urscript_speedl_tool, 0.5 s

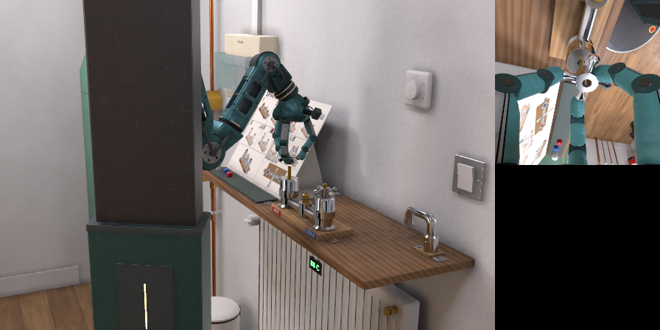R 114 352 1511, 0 100 -1, -99 0 -14, 39, tips 0 -27 152, 25 15 152, -23 14 152. Base. Camera 1458, 0 24 97, 100 0 0

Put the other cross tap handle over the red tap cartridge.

speedl(in_tool([-0.005, 0.000, 0.004, 0.01, 0.00, -0.01]), a=5)
rq_move(213)
set_thumb([0.000, 0.000, 0.000])
set_index([0.000, 0.000, 0.000])
set_middle([0.002, 0.000, 0.000])
set_base([0.000, 0.000, 0.000])
